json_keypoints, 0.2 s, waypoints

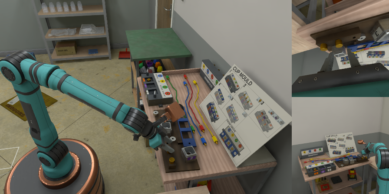R 750 -124 941, 66 12 -74, -17 99 0, 42. Camera 706 -725 1671, -8 79 -61, 99 10 0
{"arm": {"points": [670.1, -138.4, 1030.1, 754.8, -154.8, 941.1, 744.3, -93.9, 941.4]}}

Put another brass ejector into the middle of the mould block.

{"arm": {"points": [669.7, -138.4, 1002.1, 755.0, -154.3, 913.5, 743.5, -92.9, 913.5]}}
